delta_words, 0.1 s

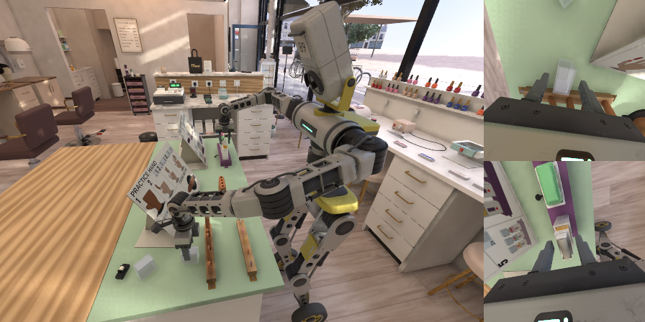R -98 542 1155, 0 100 0, 98 0 19, 42. L -177 633 458, 0 100 0, -7 0 100, 58. Base. Camera 696, 1 51 86, 100 -2 0

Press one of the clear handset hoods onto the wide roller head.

R right 0 tipaway 0 L down 18 tipaway 0 B500500500
